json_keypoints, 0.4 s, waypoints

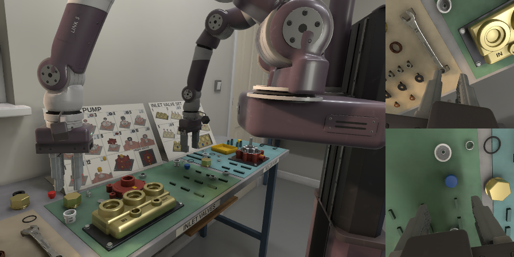R 363 -257 103, -1 -2 -100, -38 -93 2, 62. L 476 275 152, 0 1 -100, -88 -47 0, 24. Base. Camera 106 650 378, 26 -95 -20, -96 -27 5
{"right": {"points": [363.5, -255.4, 223.2, 378.1, -219.2, 102.5, 347.1, -295.4, 103.9]}, "left": {"points": [475.6, 274.6, 272.4, 456.1, 264.8, 152.3, 495.2, 285.8, 152.4]}, "base": [0.0, 0.0, 0.000]}

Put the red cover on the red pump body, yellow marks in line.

{"right": {"points": [427.4, -113.6, 214.4, 443.1, -75.5, 94.5, 412.2, -151.7, 94.4]}, "left": {"points": [475.7, 275.2, 272.2, 456.1, 265.3, 152.1, 495.3, 286.2, 152.2]}}
